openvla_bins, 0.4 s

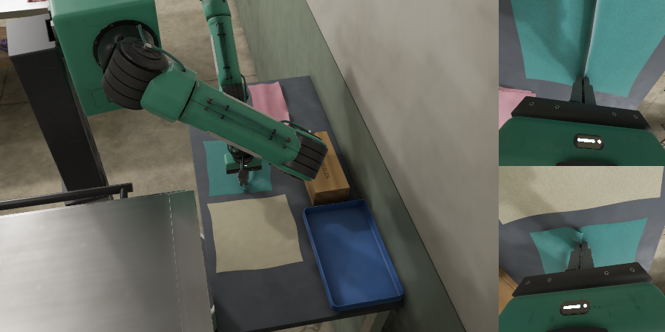R -20 50 1622, 0 65 76, -98 13 -11, 3. L -53 -89 1744, 0 65 76, -99 13 -11, 2. Base. Camera 2126, 0 -66 -75

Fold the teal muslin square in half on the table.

128 125 125 128 128 128 0 127 125 125 128 128 128 0 128 128 128
